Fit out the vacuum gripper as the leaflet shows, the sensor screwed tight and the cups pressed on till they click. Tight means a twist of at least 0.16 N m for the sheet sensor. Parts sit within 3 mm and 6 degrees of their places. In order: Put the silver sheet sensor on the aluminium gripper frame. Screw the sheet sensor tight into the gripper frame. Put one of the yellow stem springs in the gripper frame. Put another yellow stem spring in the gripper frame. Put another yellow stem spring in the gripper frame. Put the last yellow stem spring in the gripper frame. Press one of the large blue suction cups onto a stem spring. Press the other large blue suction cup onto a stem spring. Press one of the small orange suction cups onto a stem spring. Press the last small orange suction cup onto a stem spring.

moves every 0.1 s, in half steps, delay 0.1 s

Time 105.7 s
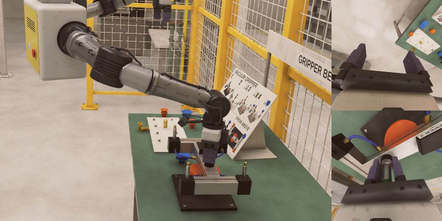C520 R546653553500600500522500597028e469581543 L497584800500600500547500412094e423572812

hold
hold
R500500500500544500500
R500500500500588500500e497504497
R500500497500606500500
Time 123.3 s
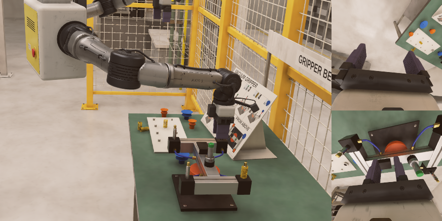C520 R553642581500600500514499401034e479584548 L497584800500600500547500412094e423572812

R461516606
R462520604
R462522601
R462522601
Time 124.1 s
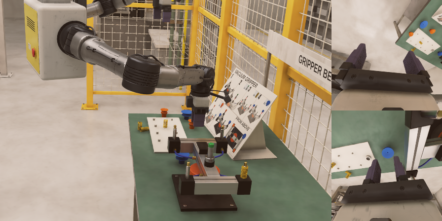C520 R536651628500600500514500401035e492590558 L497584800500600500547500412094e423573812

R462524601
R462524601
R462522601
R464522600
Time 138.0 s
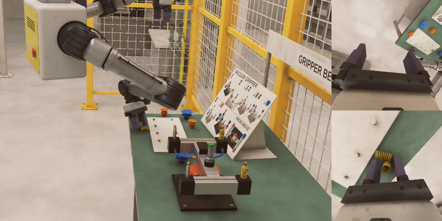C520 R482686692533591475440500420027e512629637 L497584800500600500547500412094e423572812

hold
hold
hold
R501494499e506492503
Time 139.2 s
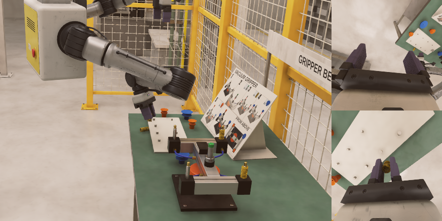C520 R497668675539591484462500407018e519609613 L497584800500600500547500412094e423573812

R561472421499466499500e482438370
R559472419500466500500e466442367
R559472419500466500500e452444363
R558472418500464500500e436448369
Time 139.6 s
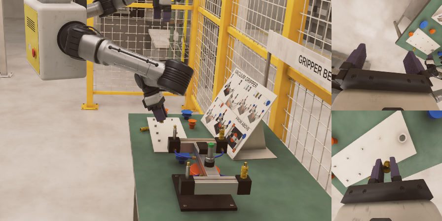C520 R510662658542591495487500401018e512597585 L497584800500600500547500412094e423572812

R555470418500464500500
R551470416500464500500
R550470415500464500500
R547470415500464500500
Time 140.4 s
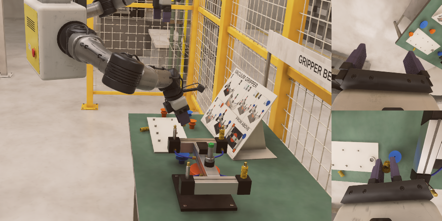C520 R529649621538591517540500409018e472586545 L496584800500600500547500412094e423572812

R526474412500464500500e422500465
R523476412500464500500e433500474
R519480413499462499500e442502480
R516482413499462499500
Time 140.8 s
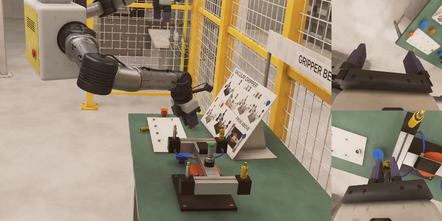C520 R534644602532591527563500423018e457586539 L496584800500600500547500412094e423572812

R512484411500462500500
R507484410500462500500
R505484410499464499500e473508494
R500484411499464499500e480512496
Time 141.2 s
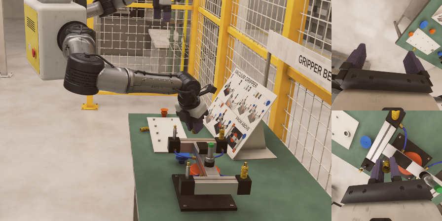C520 R536640580523591535584500445018e449586537 L497584800500600500547500412094e423573812

R496486409500462500500e487508498
R493486409500462500500e490504498
R490486409500464500500e500504500
R489486407497464500500e503502500
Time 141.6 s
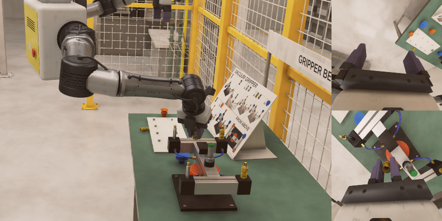C520 R534637563514590540594500467018e447588537 L497584800500600500547500412094e423573812

R486484407499462499500e511500501
R486486407500462500500e511502503
R483484407499464501500
R483488410497464500500
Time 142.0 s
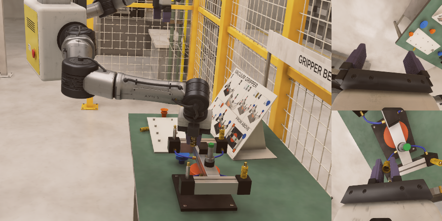C520 R531634543503590543600500494018e449588537 L497584800500600500547500412094e423572812

R486500419497468500500
R486508431499474501500
R492508461499484501500
hold
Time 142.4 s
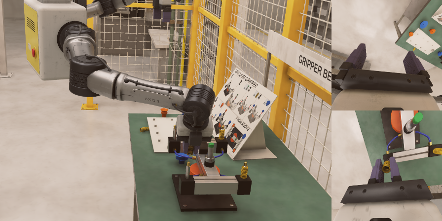C520 R528634529495590542599500513018e454587538 L497584800500600500547500412094e423573812

R500502500
hold
hold
R501504499500498500500
R501508499
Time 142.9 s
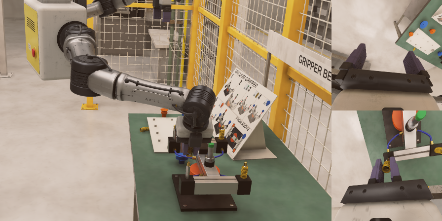C520 R528635529494591542599500513018e454587538 L497584800500600500547500412094e423572812

R501510501
R500510500
R500510500
R500510500
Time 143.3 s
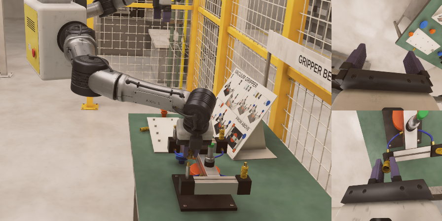C520 R528637528494591542599500514018e455587538 L497584800500600500547500412094e423572812

R500510500
R500510500
R500510500
R500510500
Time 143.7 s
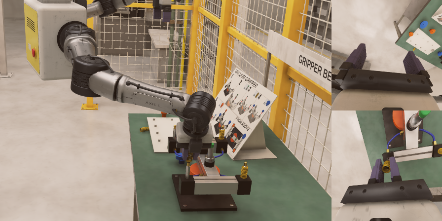C520 R528639529494591542599500514018e455587538 L497584800500600500547500412094e423572812

R500508500
R500508500
R500510500
R500510500
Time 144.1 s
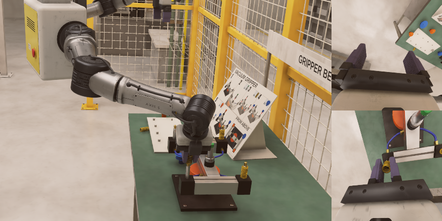C520 R528641529494591542599500514018e455588539 L497584800500600500547500412094e423573812

R500510500
R500510500
R500510500
R500500500500500500500
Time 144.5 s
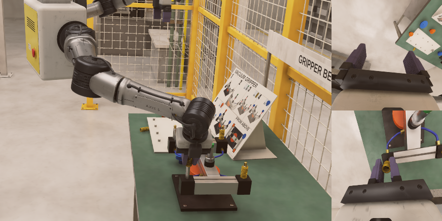C520 R528642528494590542599500514018e456588539 L497584800500600500547500412094e423572812

hold
hold
hold
hold
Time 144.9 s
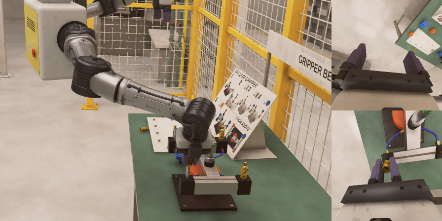C520 R528642528494590542599500514018e456588539 L497584800500600500547500412094e423573812

hold
hold
R500502500
R500504500
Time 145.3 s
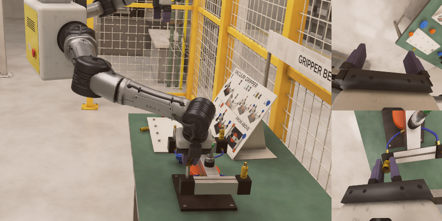C520 R528643529494590542599500514018e456588539 L497584800500600500547500412094e423572812

R500506500
R500504500
R500504500
R500506500
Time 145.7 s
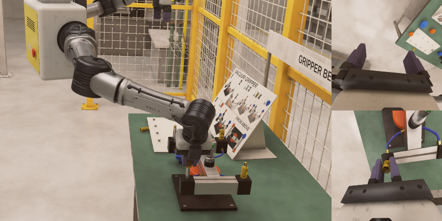C520 R528644529494590542599500514018e456588539 L497584800500600500547500412094e423572812

R500506500
R500506500
R500506500
R500504500
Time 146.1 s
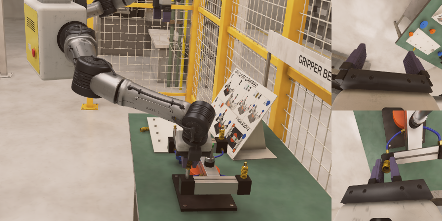C520 R528645529494590542599500514018e456588539 L497584800500600500547500412094e423572812

R500504500
R500506500
R500506500
R500504500
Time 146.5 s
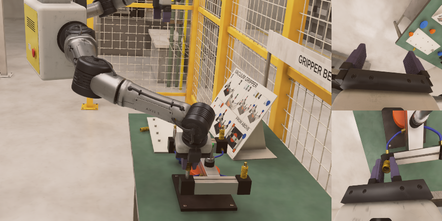C520 R528646529494590542599500514018e456588539 L497584800500600500547500412094e423573812

R500504500
R499506499
R500506497
R500506497
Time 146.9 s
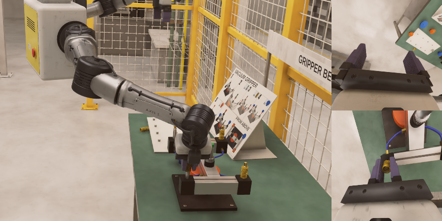C520 R528647529494590543599500514018e456588539 L496584800500600500547500412094e423572812

R500506497
hold
hold
R500502497
hold
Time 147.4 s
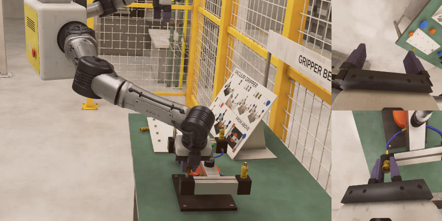C520 R528648529494590543599500514018e457588539 L496584800500600500547500412094e423573812

R500502497
R500502497
R500504497
hold
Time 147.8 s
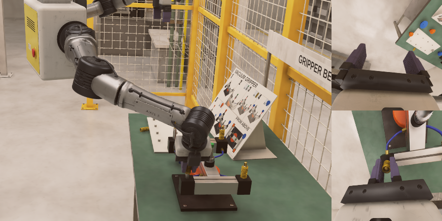C520 R528649529494590542599500514018e457588539 L497584800500600500547500412094e423573812

R500502497
hold
R500502497
R500504497
hold
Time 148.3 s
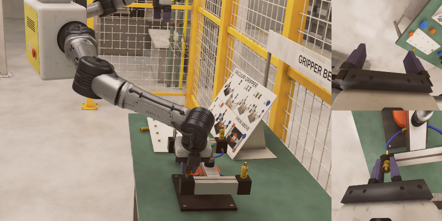C520 R528649529494590542599500514018e457588539 L497584800500600500547500412094e423573812

hold
R500502497
hold
R500502497
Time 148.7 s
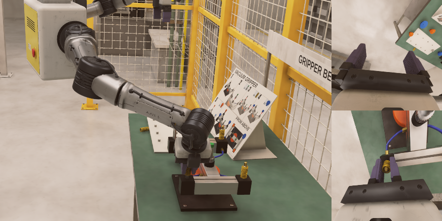C520 R528650529494590542599500514018e457588539 L497584800500600500547500412094e423572812

R500502497
R500504497
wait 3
R500504497
R499504499
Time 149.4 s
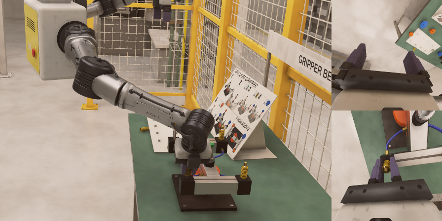C520 R528650529494590542599500514018e457588539 L497584800500600500547500412094e423573812

R500504500
R500504500
R500504500
R500506500
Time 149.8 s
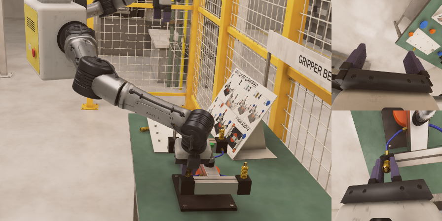C520 R528651529494591542599500514018e457588539 L497584800500600500547500412094e423573812

hold
R499504501
R499504501497500500500
R499506501
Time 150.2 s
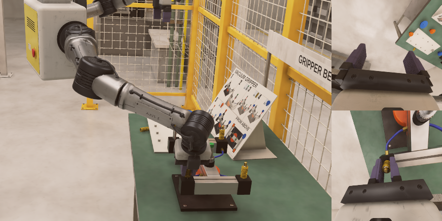C520 R528651529494591542599500514018e457588539 L497584800500600500547500412094e423573812

hold
R500504500
R500504500
R500506500
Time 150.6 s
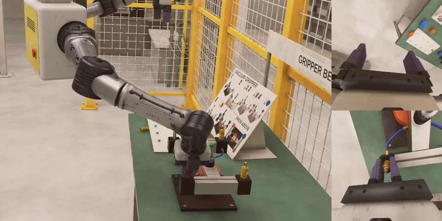C520 R528652529494591541599500514018e457588539 L497584800500600500547500412094e423572812

hold
R500508500
R499508501
hold
R497506500
hold
R497506503499500501500
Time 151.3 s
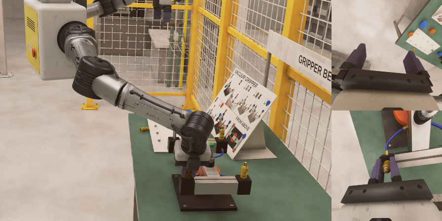C520 R528652529494591541599500514018e457588539 L497584800500600500547500412094e423573812

R499500501500500500500
hold
hold
hold
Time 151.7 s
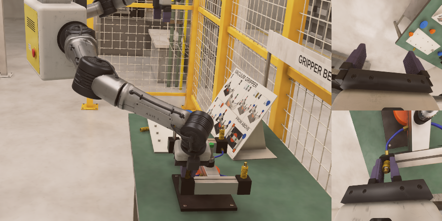C520 R528652529494591541599500514018e457588539 L497584800500600500547500412094e423573812

hold
R500500500500500500515
hold
hold
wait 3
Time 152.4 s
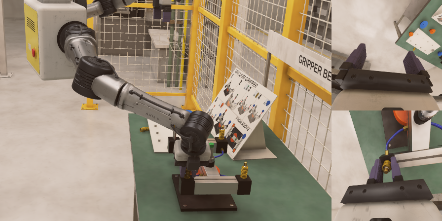C520 R528652529494591541599500514031e457588539 L497584800500600500547500412094e423572812

R500492500
R500456500
R500424506499498501500
R503424519496494501500
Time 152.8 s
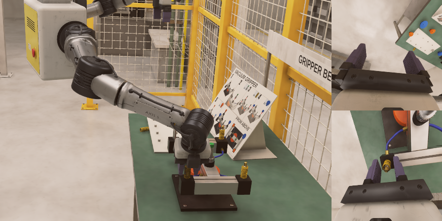C520 R528646529494591541599500514033e455587538 L496584800500600500547500412094e423572812

R511440539492488500504
R518462567486478496500
R524478589482472495500
R525486599479470495500
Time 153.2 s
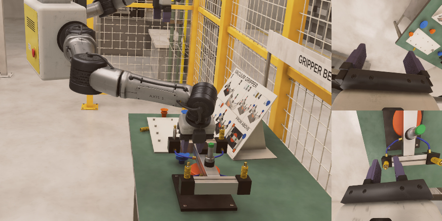C520 R530635540491594532597500526033e454585538 L497584800500600500547500412094e423573812

R525490599479470492504
R522502596481470491497
R519514596479470489500e531502510
R518522597481470488500e536504513
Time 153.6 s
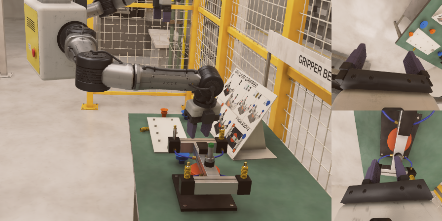C520 R536634561492599514588500547037e460584540 L497584800500600500547500412094e424573812

R516524596481470488500e540502515
R514524593482470486500
R512524594484468485500
R507524594484468485500
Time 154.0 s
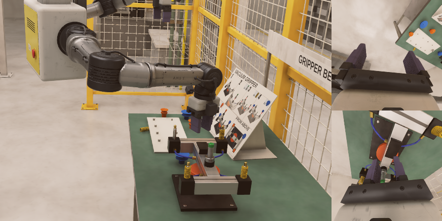C520 R540640584502600497574500568034e469584543 L497584800500600500547500412094e424573812

R502524592485470484500
R498524591487470482500
R495524590487470482500
R493524590488470481500
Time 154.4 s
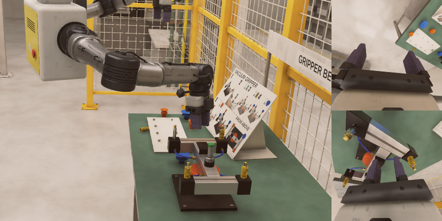C520 R540644601514598489559501581034e479586549 L497584800500600500547500412094e424573812

R488524589490470480500e548506529
R481524587490470480500e548506532
R476522587493468480500e548506538
R472522588493468480500 L500502500
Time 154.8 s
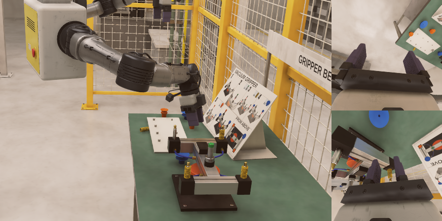C520 R537649620532594486539501592034e489587556 L497584800500600500547500412094e423572812

R467522586494470478500
R463524585495470477500
R459522583495470477500
R455522584498470477500
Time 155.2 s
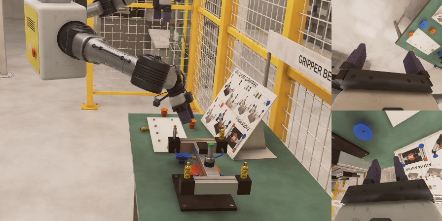C520 R530654639549586491517500599034e500592566 L497584800500600500547500412094e423572812

R452522584500470479500e548532565
R448522582500468479500e546536575
R444522581501468477500e540546580
R436522582503470476500e537554585
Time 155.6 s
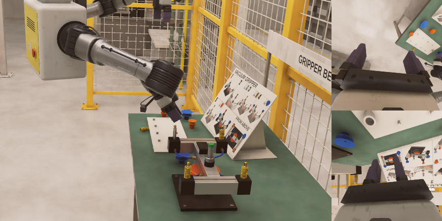C520 R517659659565576506491500600034e510600582 L497584800500600500547500412094e424573812

R435522580504470478500e531556591
R432522580505470479500
R431522579507470478500
R429522580507468478500
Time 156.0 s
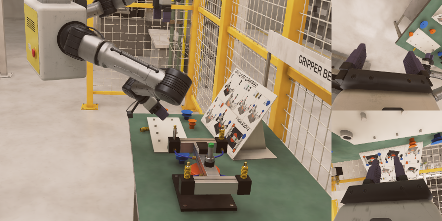C520 R505663674573565521472500596034e515613602 L497584800500600500547500412094e424573812

R428524579508470479500
R436528569509474483500
R449530551508480488500
R472520528505488493500
